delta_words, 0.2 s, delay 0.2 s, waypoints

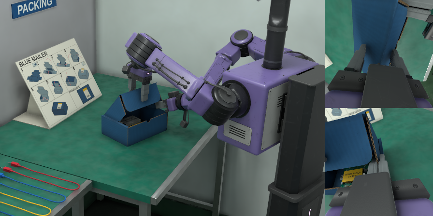R 20 821 1904, -67 38 64, 70 1 72, 6. L -68 760 1851, -3 100 3, 71 4 -70, 61. Base. Camera 929, 2 40 92, 100 -4 0

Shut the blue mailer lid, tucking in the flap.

R down 2 tipaway 0 open 10 L left 2 down 2 tipaway 0 close 1 B500500500
